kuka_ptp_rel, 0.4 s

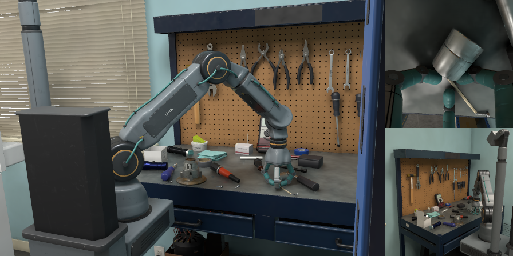R joints 47 45 89 -14 54 54, 439 -404 0, 0 0 -100, -43 -91 0, 23, tips 0 -20 132, 17 10 133, -17 10 132. Torso joints 533. Camera -842 -600 498, 91 37 -21, 37 -93 -5

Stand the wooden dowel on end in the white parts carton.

GRIP(7.8)
SET_thumb({thumb_x 0.0, thumb_y 3.8, thumb_z 0.0})
SET_index({index_x -3.4, index_y -2.7, index_z 0.1})
SET_middle({middle_x 3.3, middle_y -1.5, middle_z 0.1})
